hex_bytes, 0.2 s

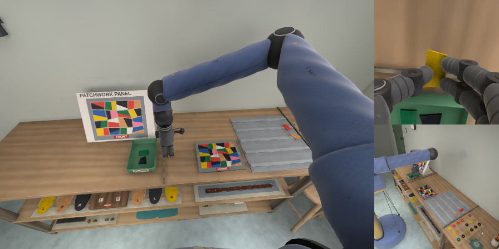R -98 657 459, 0 100 0, 11 0 -99, 9, tips 0 -16 177, 15 15 178, -15 15 178. Base. Head -5 45. Camera 732, 0 71 71, 100 0 0

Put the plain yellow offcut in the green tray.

5197E98077F5808834FFF800800800800800800800800800800800800800800
